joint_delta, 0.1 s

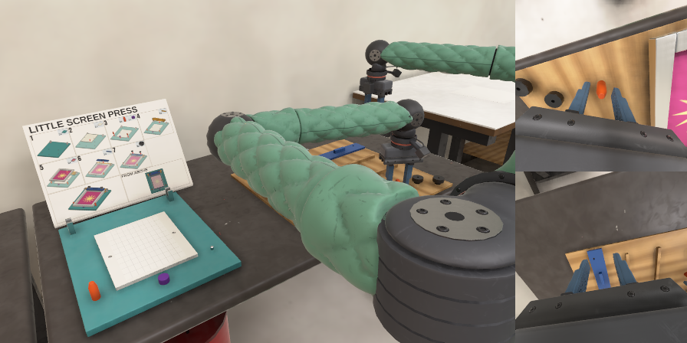R joints 95 53 -92 83 92 -92 -65, 885 -442 888, 0 0 -100, -100 -8 0, 44. L joints 87 3 -94 101 86 -86 73, 588 -271 780, 0 0 -100, 42 91 0, 40. Torso joints 508. Base. Camera -90 522 1322, 80 -40 -45, -46 -88 -5

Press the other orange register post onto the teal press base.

L492499493498490506500500 B500500500
